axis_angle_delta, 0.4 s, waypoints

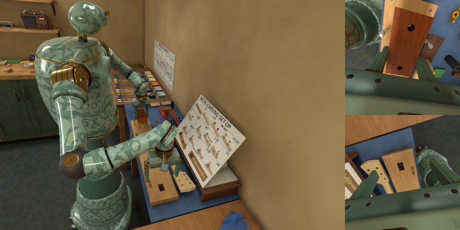R 378 -425 1059, 0 -1 -100, -98 -18 0, 110. L 281 150 991, 0 0 -100, 98 22 0, 56. Base. Camera 315 -943 1656, 13 85 -51, 99 -11 8

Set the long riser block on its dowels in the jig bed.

right position: 0.0 0.0 0.0; rotation: -0.28 -0.92 0.27 0.6
left position: 0.0 0.0 -1.4; rotation: 0.24 -0.90 -0.37 0.3; gripper: 4.5
base: 0.0 0.0 0.0
